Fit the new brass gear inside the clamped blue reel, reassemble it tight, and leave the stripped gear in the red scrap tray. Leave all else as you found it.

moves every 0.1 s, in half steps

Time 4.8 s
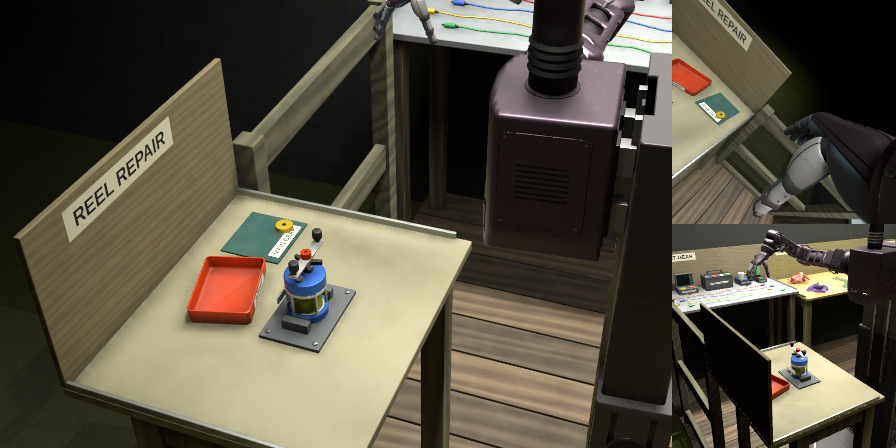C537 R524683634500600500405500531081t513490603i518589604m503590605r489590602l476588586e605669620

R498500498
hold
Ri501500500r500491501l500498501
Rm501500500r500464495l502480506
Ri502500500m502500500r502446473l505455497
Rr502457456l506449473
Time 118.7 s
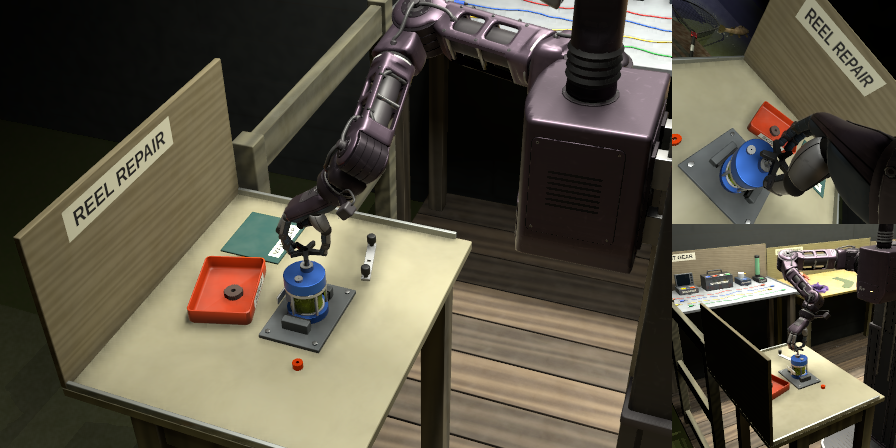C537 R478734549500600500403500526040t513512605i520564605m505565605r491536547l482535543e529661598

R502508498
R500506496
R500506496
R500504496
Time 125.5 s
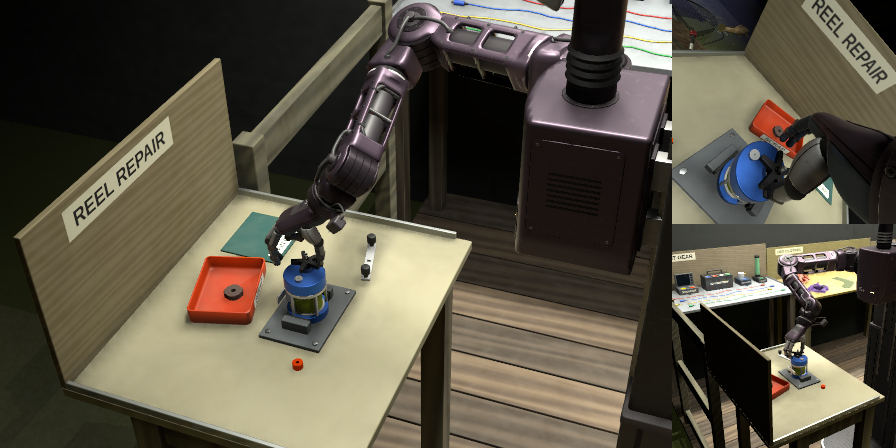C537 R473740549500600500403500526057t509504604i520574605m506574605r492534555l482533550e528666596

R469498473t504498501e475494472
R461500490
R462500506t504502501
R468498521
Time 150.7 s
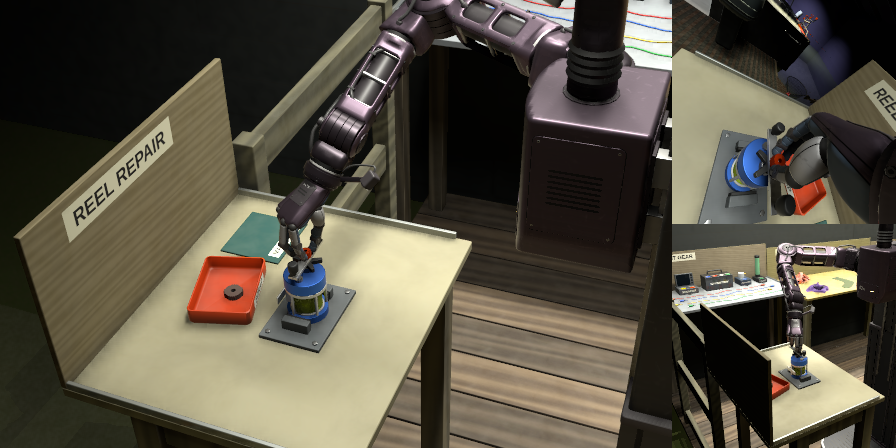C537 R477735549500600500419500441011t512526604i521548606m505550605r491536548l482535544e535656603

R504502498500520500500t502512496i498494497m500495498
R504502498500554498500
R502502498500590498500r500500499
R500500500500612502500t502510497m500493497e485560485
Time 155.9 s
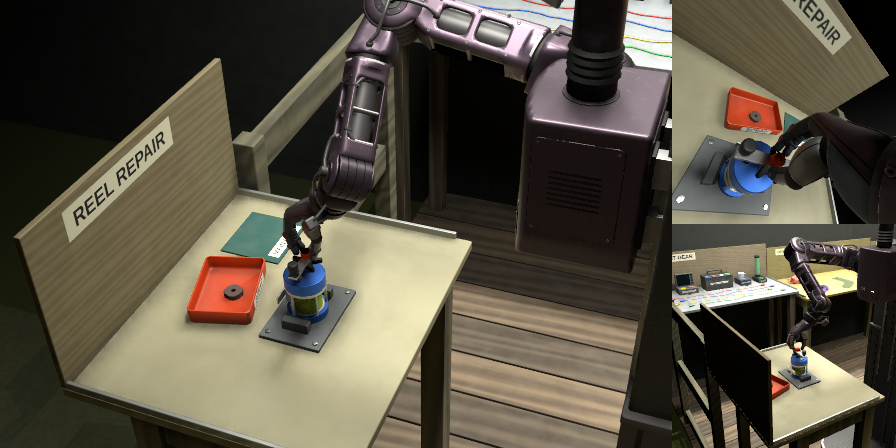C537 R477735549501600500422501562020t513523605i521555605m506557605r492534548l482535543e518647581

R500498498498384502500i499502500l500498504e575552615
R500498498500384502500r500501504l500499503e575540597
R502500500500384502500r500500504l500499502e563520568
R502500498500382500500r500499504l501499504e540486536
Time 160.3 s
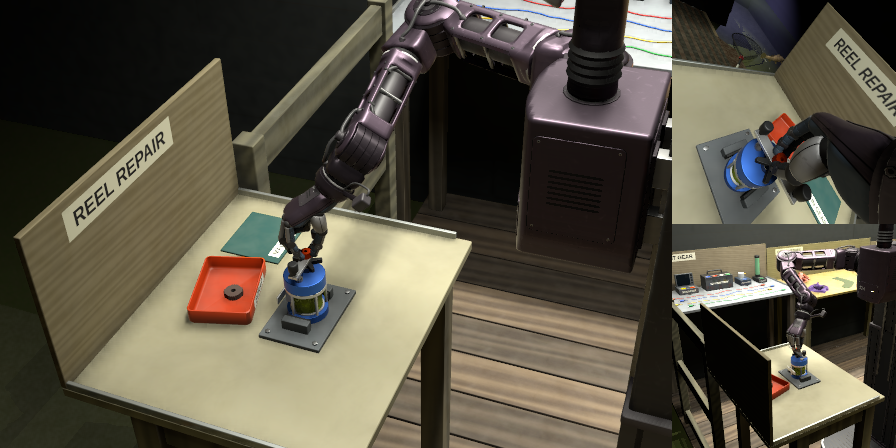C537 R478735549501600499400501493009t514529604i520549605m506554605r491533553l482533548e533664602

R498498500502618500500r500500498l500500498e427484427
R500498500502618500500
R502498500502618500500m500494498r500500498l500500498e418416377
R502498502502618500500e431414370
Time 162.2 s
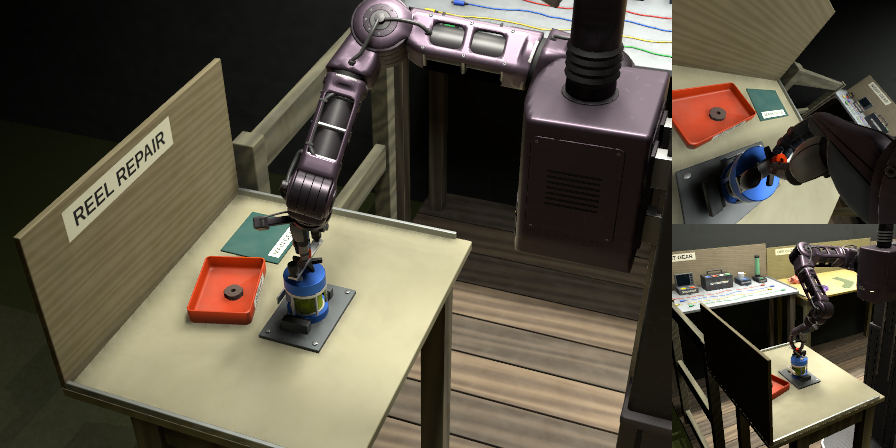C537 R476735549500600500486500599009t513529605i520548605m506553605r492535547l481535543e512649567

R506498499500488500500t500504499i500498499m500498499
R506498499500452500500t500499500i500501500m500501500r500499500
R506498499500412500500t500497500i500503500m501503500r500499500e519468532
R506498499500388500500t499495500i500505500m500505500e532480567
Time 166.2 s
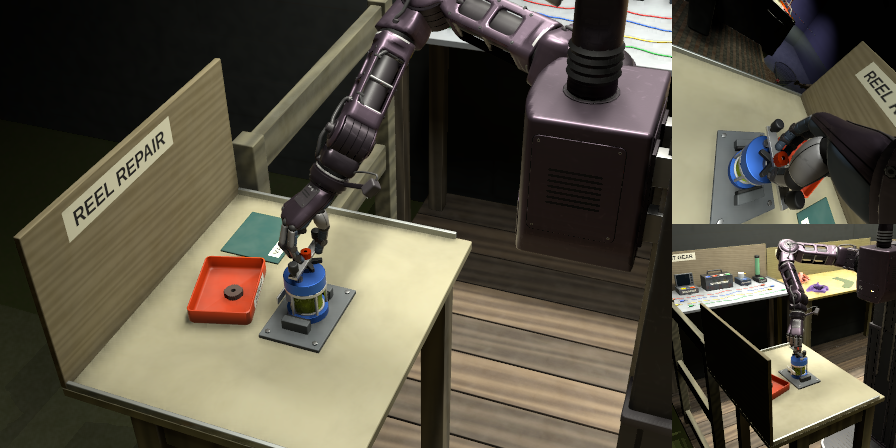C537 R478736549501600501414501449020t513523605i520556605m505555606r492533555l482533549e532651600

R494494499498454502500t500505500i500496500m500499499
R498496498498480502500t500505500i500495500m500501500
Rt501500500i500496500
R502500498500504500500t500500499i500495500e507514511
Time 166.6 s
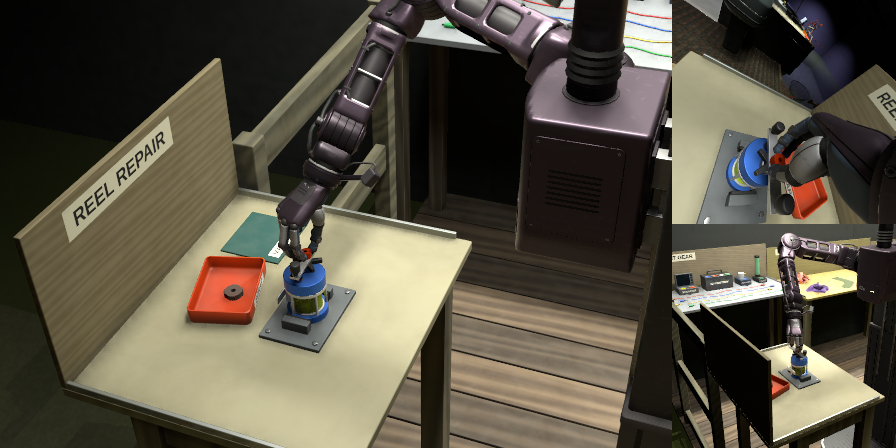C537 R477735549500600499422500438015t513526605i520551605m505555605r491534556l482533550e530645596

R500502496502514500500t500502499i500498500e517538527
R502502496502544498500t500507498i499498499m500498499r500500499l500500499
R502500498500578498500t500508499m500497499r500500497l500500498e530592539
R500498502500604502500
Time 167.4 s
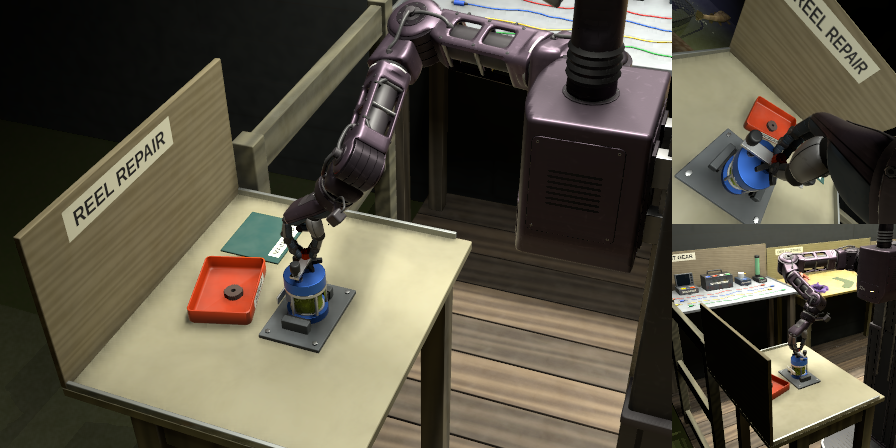C537 R477735549501600499412501548010t513528604i520550605m506554605r491534552l482534547e527664596

R500500500502618500500t501511496m499495498r500500498l500500498
R502498500502620500500r500500498e425410366
R500496502504618500500r500501498l500501498e444428373
R502496500502590500500r500501498e470462414
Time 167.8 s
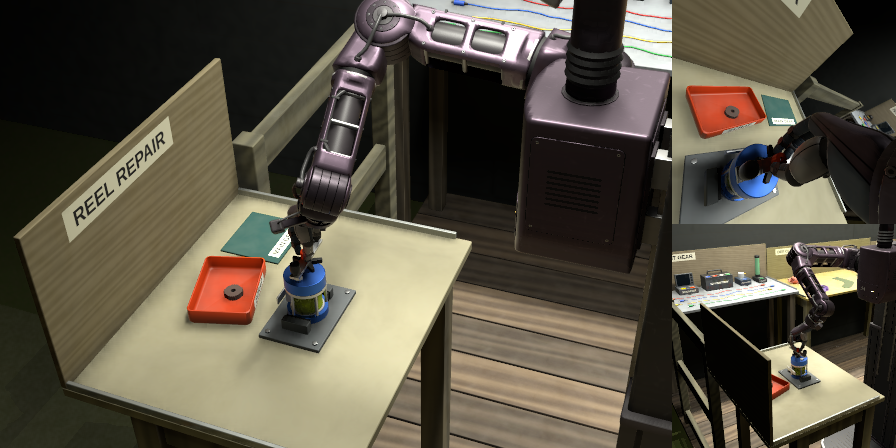C537 R477735549500600500473500596010t513529604i520550605m505553605r492534549l482534544e514651573

R504496500500546500500
hold
hold
R504498500m500496499r500501499l500501499
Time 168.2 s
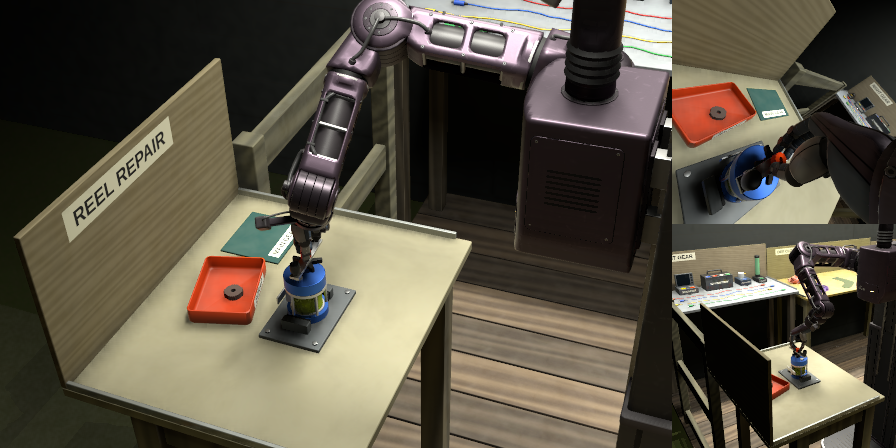C537 R477735549500600500485500599010t513529604i520550605m505553605r492534548l482535544e512649567

R502498498500500500500
hold
hold
hold
R504498500500498500500t500508498m500497499r500501499
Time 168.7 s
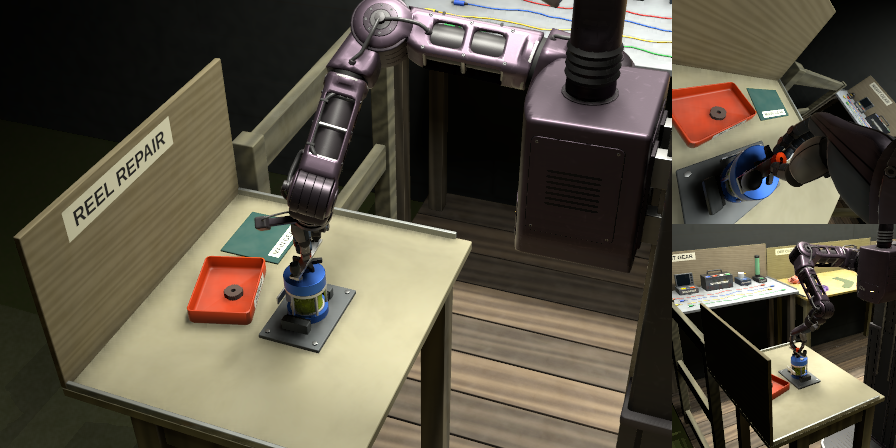C537 R477735549500600500485500599010t513529604i520550605m505553605r492535547l481536543e512649567

R504498500500488500500t500503499i500498499m500499499r500501500
R504498502500452500500t500499500i500501500m500501500r500499500
R504498502500412500500t500497500i500503500m500503500r500499500e519470534
R504498500500390500500t500496500i500505500m500505500e530484563
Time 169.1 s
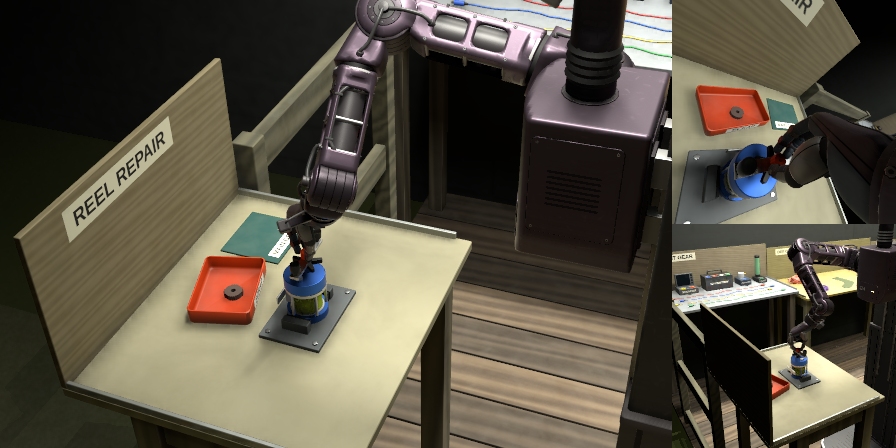C537 R477735549500600500448500585015t513526604i520552605m505555605r492535547l481536543e514646571

R504500498500384500500m500502500e546518600
R502500498500384500500t500498500i500503500m500501500r500500501l500499501e559538615
R500500500500382500500t500498500i500502500r500498502l501498504e573550618
R500498500498382502500r500499505l500499503e578542603
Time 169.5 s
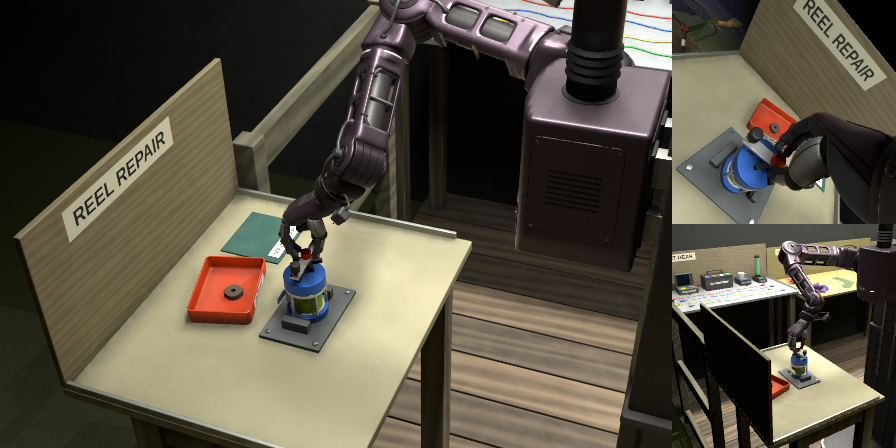C537 R477735549501600500402501522020t513523604i521556605m505557605r492534549l482534545e524652591

R502498500498382502500t500498500m501500500l501499504e570524578
R504500498500382500500r500500503l500499503e544494542
R502500496498388500500t500504500i499496500m501496500r500500504l501499504
R498496496498422502500e488446477
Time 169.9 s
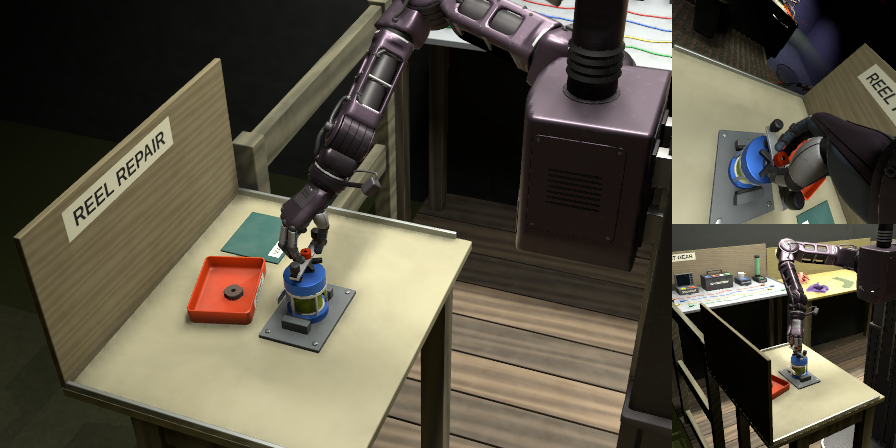C537 R478736549501600500415501447018t513524604i520555605m506555605r492533554l482533549e532650600

R494494499498460504500m500501500
R498496498498484502500t500504500i500496500e495484490
Rt500499500m500503500
R502500498500504500500i500496500
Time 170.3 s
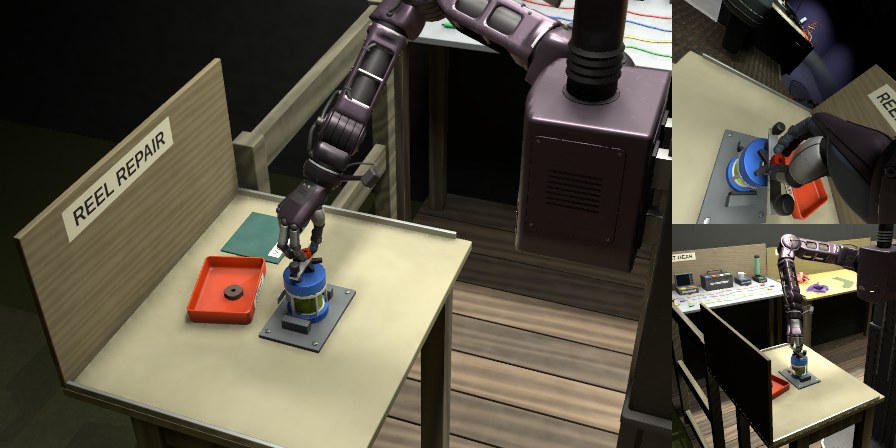C537 R477735549500600499422499438016t513525605i520551605m506557605r492533555l482533550e531646597

R502500496502518498500t500502499i500501500
R502502496502552498500t500507498i499499499m500497499r500500499l500500499
R502500498500584500500r500500498l500500498
R498496502500608502500t500506499i500498500r500500497
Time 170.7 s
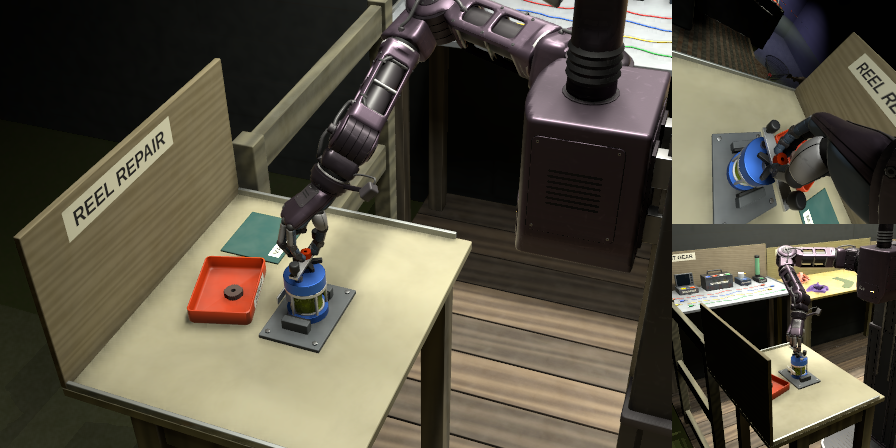C537 R478735549501600499403501474012t513528604i519551605m506555604r492533554l482533549e535658604

R498496500502616502500t500505499i500497500l500500498e472548477
R498498498502618502500t500506499i499495499m499498500r500500498l501500498e445518449
R498500498502618500500t501507498i499495498r500500498e427482427
R500500498502616500500t501509497i499495498m500497499r500500498l501500498
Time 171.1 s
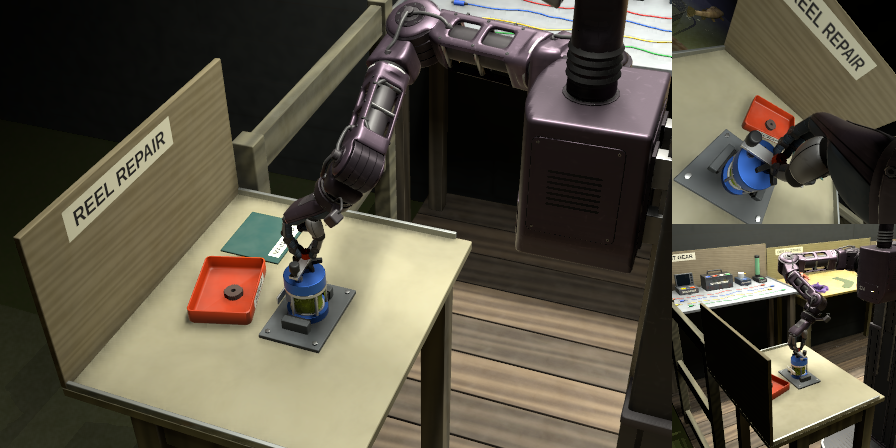C537 R477735549501600499414501552011t512529604i520550605m505554605r492533551l483533547e527664595

R500500500502616500500t502510497r500500498l500500498e418418377
R500498502502618500500r500500498e431414370
R500496502502616500500t502507498l500500499e451438382
R502498500502582500500t500503499i500498499m500499500e473474424
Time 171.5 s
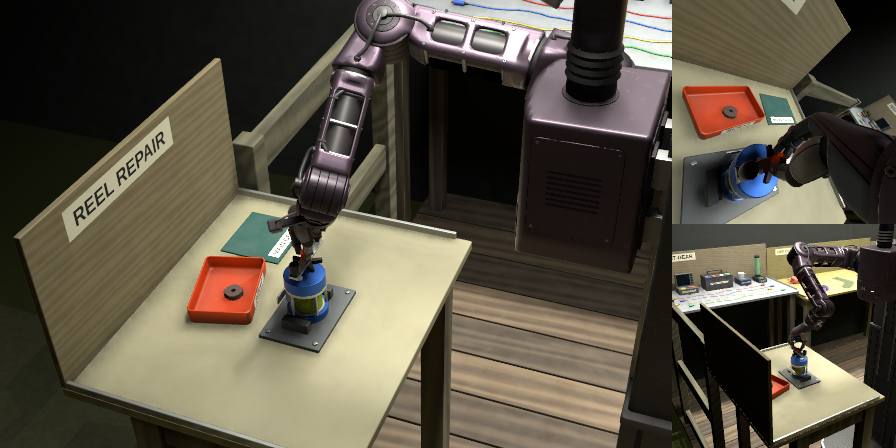C537 R477735549500600499476500597011t513529604i520550605m505554604r492533549l482533545e513650572

R502498502502534500500t499500500i500501500m500501500r500500501l500500501
R504498502500472500500t500497500i500503500m500503500
R504498502500420500500t500497500i500504500m500504500e517470529
R504500500500390500500i500503500m500502500e527480556
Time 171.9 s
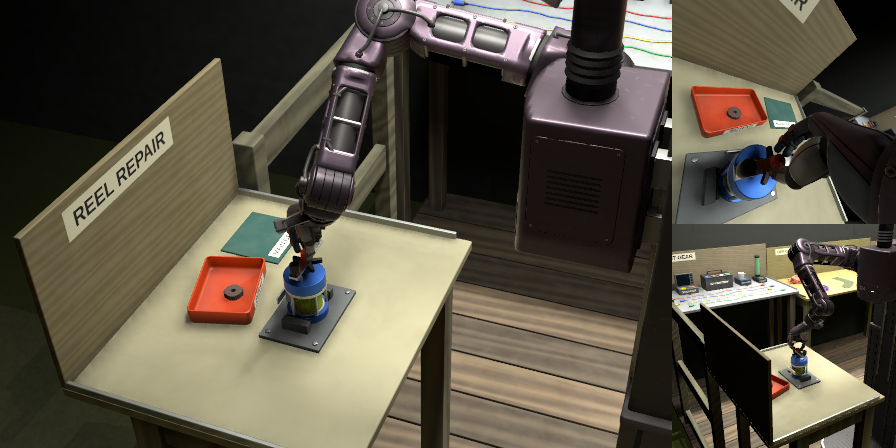C537 R477735549500600500451500587018t512525604i520554605m505557604r492533550l482533546e514646570

R504500498500384498500m500499500e543512594
R504500498498382500500e559536619
R502498498498384500500t500498500i500502500r500500502l500500501e572548620
R502498498498384502500m500500501r500500503l500500502e576544605
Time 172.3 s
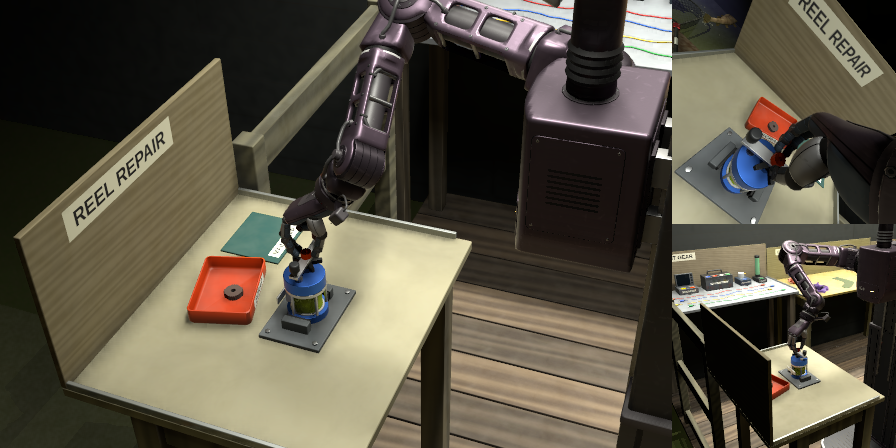C537 R477735549501600500403501526019t512524604i520555605m505556604r492533551l482533547e523651590

R500498498500382502500t500497501m500501501l500500502e570528582
R502500498500382502500i500501500r500501503l500500502e553504553
R502500496498384500500t500503500i500498500m500497500l500500502
R500498498498414502500t501506500i500496500m500495500e490446479
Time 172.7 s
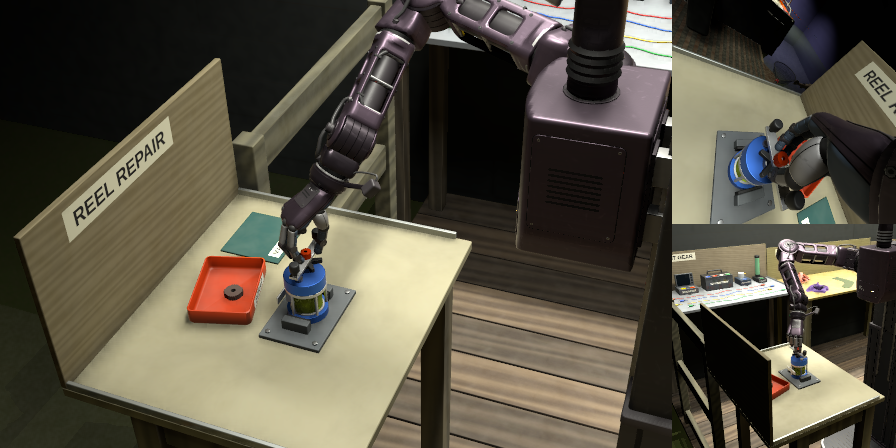C537 R478736549501600501414501449019t512524605i520555605m505556605r492534555l482533549e532651600

R494494499498452502500m500495500e486456475
R498496498498480500500t500505500i500496500m500501500
Rt500500499i500496501
R500498498500504500500
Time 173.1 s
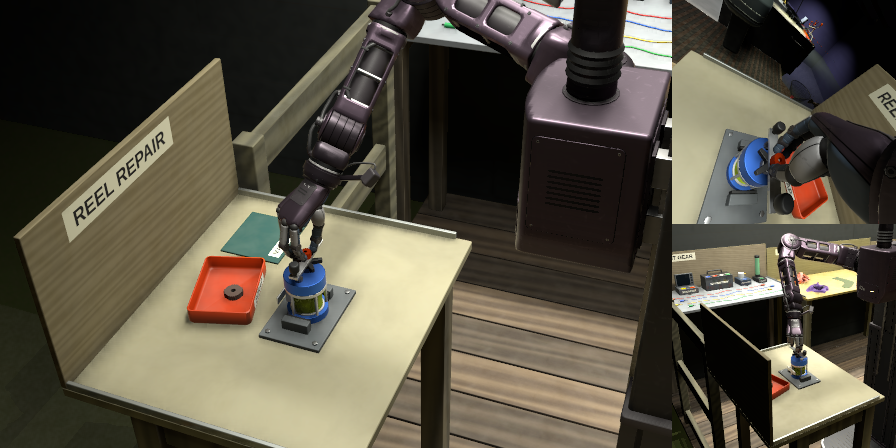C537 R477735549500600500422500438014t513526605i521551606m506555605r492534555l482533550e530645596

R500500496500514500500t500502500i499500500m500499500
R502502496502544500500t500508499i499498499m500496499
R502502498502578500500r499500498l501500498
R500498502500606502500t501508498i500498499
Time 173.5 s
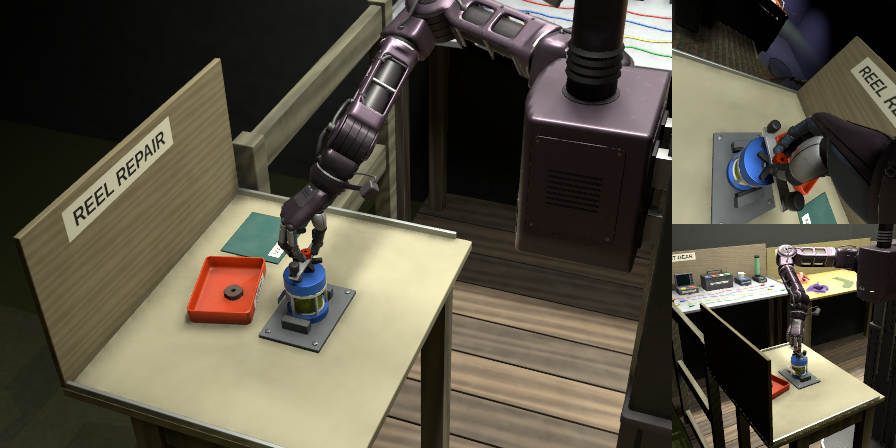C537 R478736549501600500405501470011t513528605i520550606m506554605r492534554l482533549e535658603

R498496500500614502500t501507498i499497499m499496499r500500498e478556482
R498498498500618502500t500508497i499496498m499495498r500500498l500500498e449524453
R498498498502618500500i499495498m500494498r500500498e429486430
R500500498502618500500t500510497r500500498l500500498
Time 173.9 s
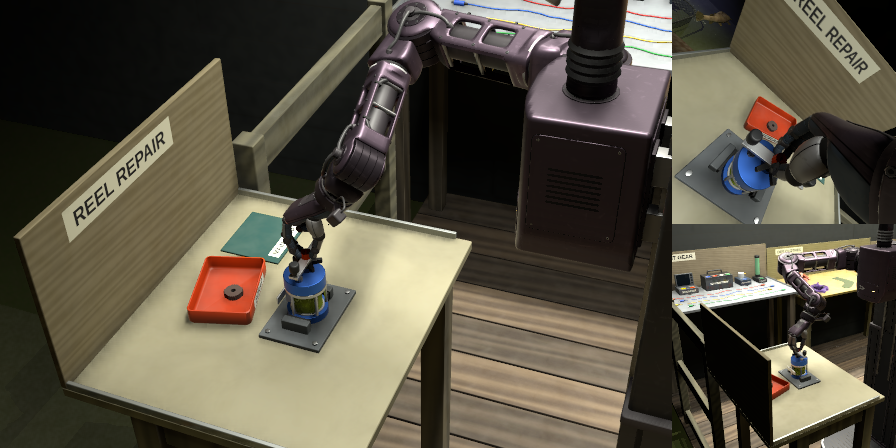C537 R477735549501600499412501548010t512528604i520550605m505553605r492534552l482533546e527664596

R500498500502618500500t501512496r500500498l501501498
R502498500502618500500m499494498r500500498e428410370
R502496502502618500500m499494497r500500498l500501498e444428373
R502496500502590500500r500501498e467464411
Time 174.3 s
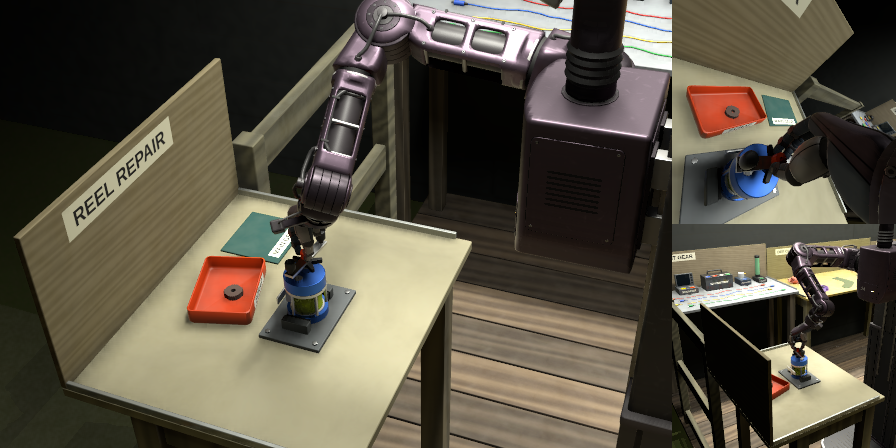C537 R477736549500600499465501593010t513529604i520550605m505553605r492534549l482534545e514651573

R502496500502546500500
R504496500500514500500
hold
R504498500t501511497r500501499l500501499
Rt501508498i499497499m500496499
R504498500500496500500t500502500i500499500m500499500r499500500l500499500
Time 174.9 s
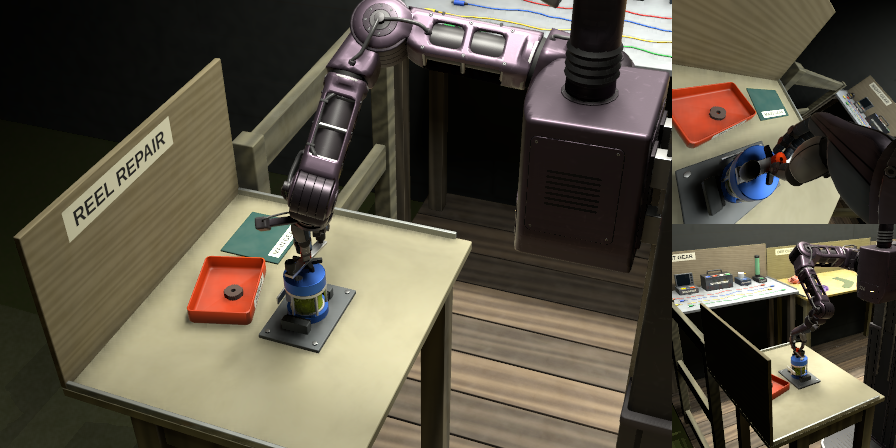C537 R477735549500600500485500599010t513528604i520550605m505553605r492535548l482535543e512649567

R504498500500486500500t500499500i500501500m500501500r500499501l500499501
R502498500500448500500t500497500i500503500m500504500
R502498500500410500500t500496500i500505500m500505500
R504498500500388498500t500497499i500504500m500503500e533486569
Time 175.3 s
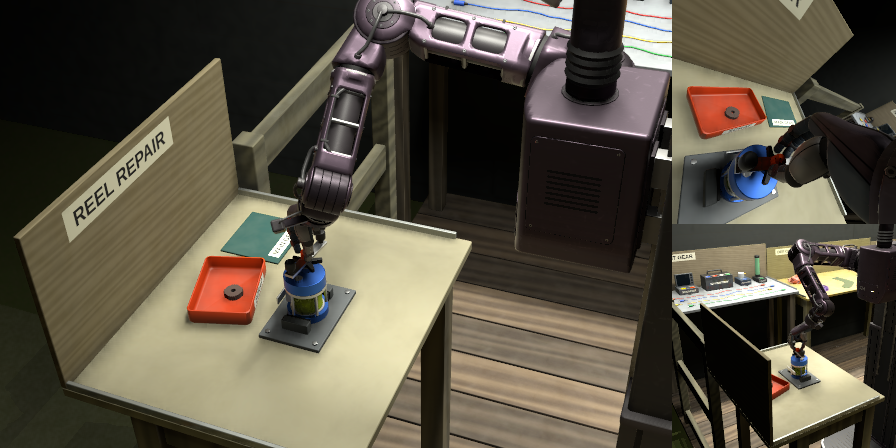C537 R477735549500600500455500589017t513525605i520553605m505556605r492534548l482534544e514646571

R504500498500382498500m500500499e548518602
R502500498498384500500t500498500i500501500m500499500r500500503l500500501e561538615
R502500498498384502500i500501500e576550619
R502498500498384502500i500501500r500499503l501499504e576538599
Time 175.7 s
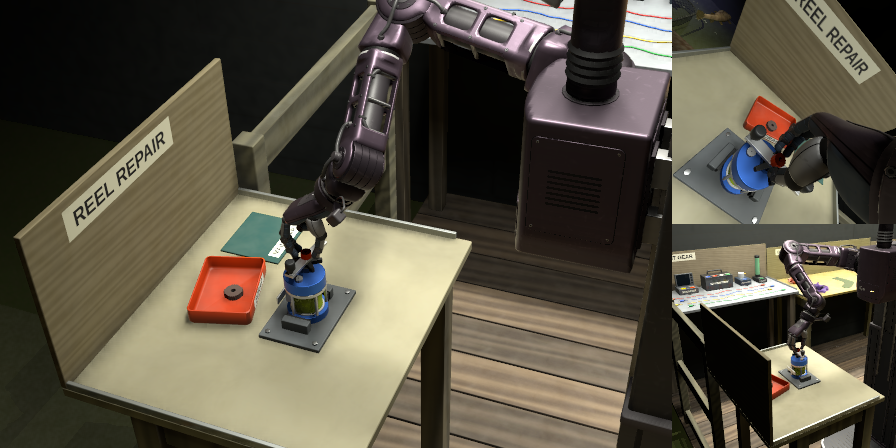C537 R477735549501600500404501529021t513522604i520556605m505557605r492534551l481534545e525652592

R502498500500384502500t500499500m500501500r500499503e565520572
R502500498500382500500l500500503e540492536
R500500496498390500500t500506500i500496500m500496500r500500503l500500503e508458499
R496496498496426502500t500505500
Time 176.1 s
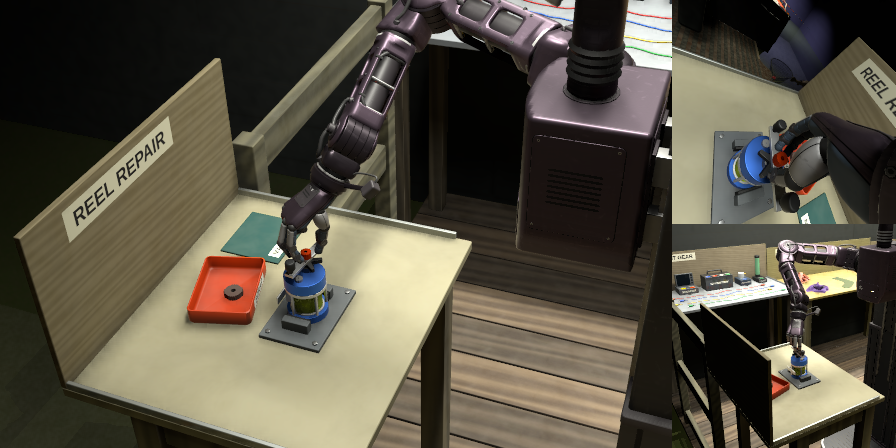C537 R478736549501600501412502452021t513523605i520556605m505557605r492533554l482533549e532651600

R494494499498464502500t500505500i500496500
R498498498500486500500t500505500i499495500m500495500e491482485
Rt500501500
R502500498500506500500t500500499i500495500m500495500
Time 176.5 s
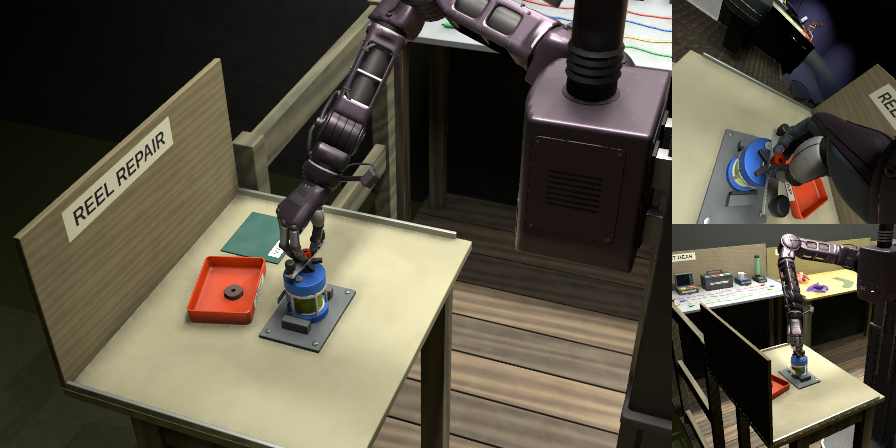C537 R477735549500600500422500438013t513526605i520551605m505552605r492533555l482533550e530645597

R502500498500522500500t500506498i500499499m500498499
R502502498500556498500t500513497i499497499m500496498r500501499l500500499
R502500500500588500500t501519494i499495497m500494496r500500497l500500498e527596536
R500498500502608502500t503518494i499493498m500492496l501500498
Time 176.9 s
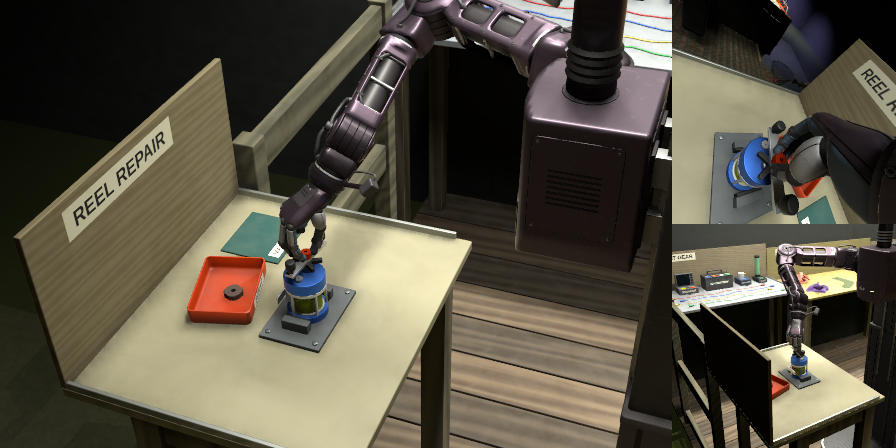C537 R478735549501600500406501467010t512529604i520550605m505552606r492534554l482533549e535659604

R498498498502616502500i498492497m500490495l501500498e469548475
R498498496500618502500t502515495r500500498l501500498e445518449
R498498498500618500500t501515495r500500498l500500498e427480425
R500500498502616500500
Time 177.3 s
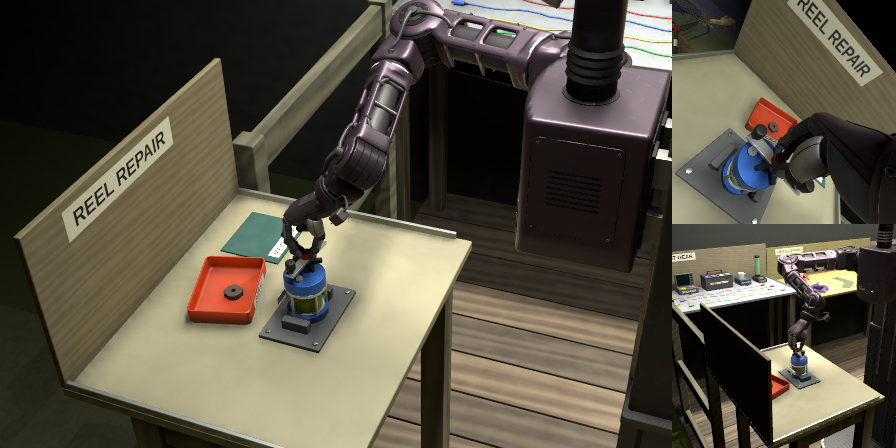C537 R477735549500600499411501545009t513529605i520550605m505552605r492534551l483533547e526664595

R500498498504618500500m499491496r500500498l500500498e418416375
R502498500502618500500e434418372
R502496500502612500500t501513496i499494498m500493497e453442384
R502496500502576500500t500505498i500498499m501497499l500500501e475474428
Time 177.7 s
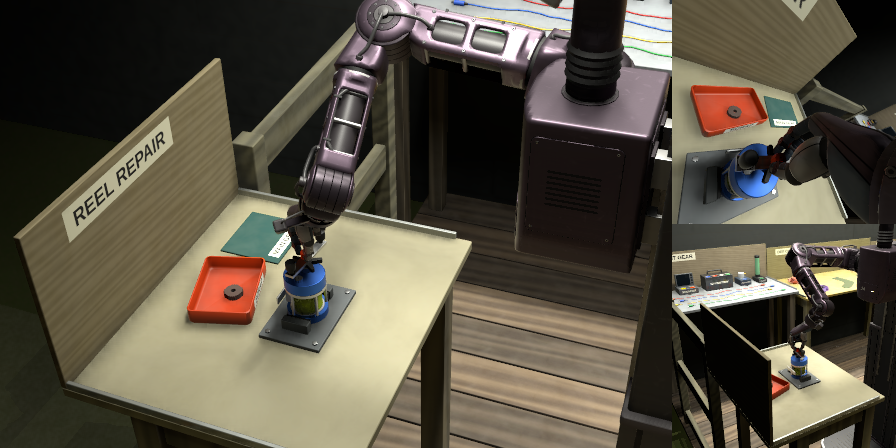C537 R477736549500600499470501595009t513529605i520550605m505551605r492533549l482533545e513650571

R502496500500528500500t500499500i500501500m501501500r500500501
R504498500500464500500t500497500i500503500m500503500
R502498500500416500500t500495500i500505500m500505500e517470529
R504498498500390500500t500494500i500506500m500506500r500500502l500500501e530478561
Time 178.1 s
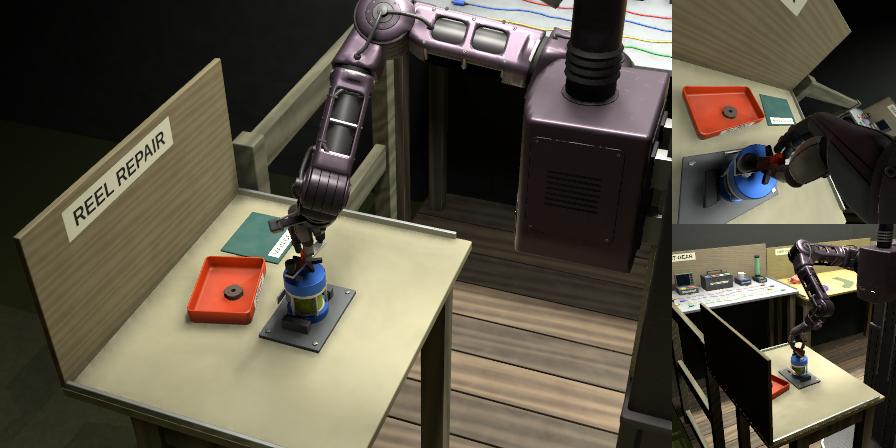C537 R477735549500600500458500591016t513525605i520553605m505555605r492533550l482533546e514646570

R504500498500384500500t499495499i500504500m500502500r500500503l500499502e543516596
R504500498498384500500t500498500e559538617
R502500500498382500500m500499500r499501503l500499502e574550622
R500498500500382502500t500501500r499500502e576542603
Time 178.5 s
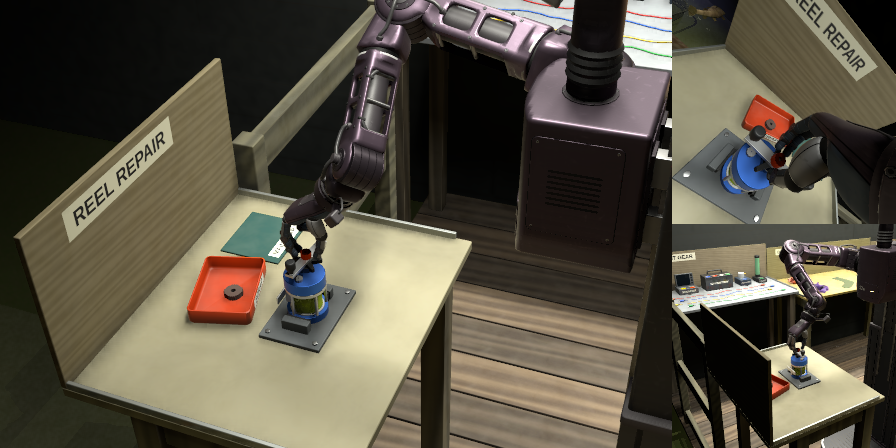C537 R477735549501600500406501533023t513521605i520557605m505557605r492533553l482532548e524651591

R500500500500384502500e570526580
R502500498500384500500r500500501l500501501e549500548
R502500496498386500500t500505500i500496500m500495500
R498496498496418502500e490446479
